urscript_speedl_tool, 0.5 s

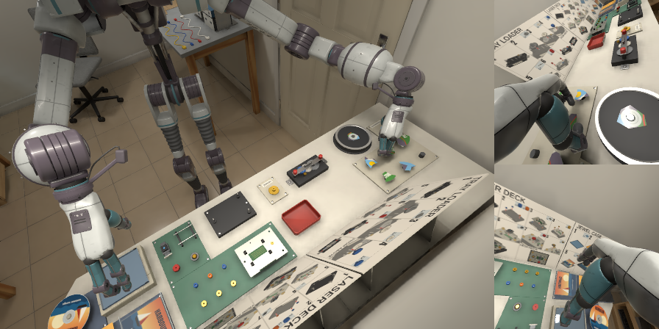R -338 557 198, 0 100 0, 21 0 -98, 119, tips 21 -14 152, 30 130 154, 6 130 155. L 425 807 658, -2 100 -1, 33 2 95, 28, tips 24 -24 133, 25 -92 135, 8 -54 93. Base. Camera 849, -8 79 60, 99 11 0

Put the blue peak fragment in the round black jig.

speedl(in_tool([0.000, 0.000, 0.000, 0.00, 0.00, 0.00]), a=5) # right
rq_move(0) # right
set_thumb([0.000, 0.000, 0.000]) # right
set_index([0.000, 0.000, 0.000]) # right
set_middle([0.000, 0.000, 0.000]) # right
speedl(in_tool([-0.158, -0.084, 0.004, 0.01, -0.01, -0.30]), a=5) # left
rq_move(195) # left
set_thumb([0.000, 0.000, 0.000]) # left
set_index([0.000, 0.000, 0.000]) # left
set_middle([0.000, 0.000, 0.000]) # left
set_base([0.000, 0.000, 0.000])
